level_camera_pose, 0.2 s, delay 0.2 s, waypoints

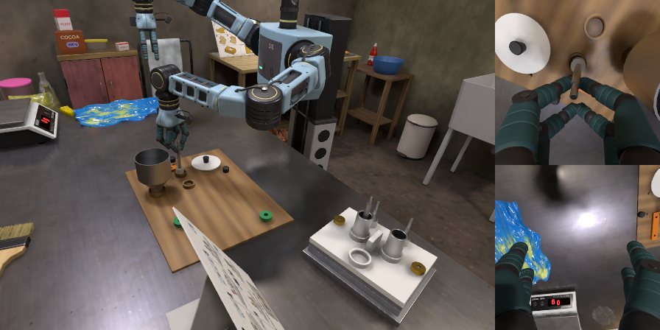R -353 245 1157, 0 100 0, 34 0 -94, 112, tips 19 -66 131, 19 66 131, -19 66 131, -19 -66 131. L -221 465 846, 0 100 -1, -52 0 -85, 4, tips 18 8 130, 19 -12 131, -19 -5 130, -19 4 130. Base. Camera 578, 2 53 85, 100 -4 0
R412561539500600500534500406112t500500500i500500500m500500500r500500500 L445616462500600499448500415004t500500500i500500500m500500500r500500500 B500500500

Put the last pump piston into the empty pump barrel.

L445614462500600499448500415000t500489496i500521490m500515492r500484491
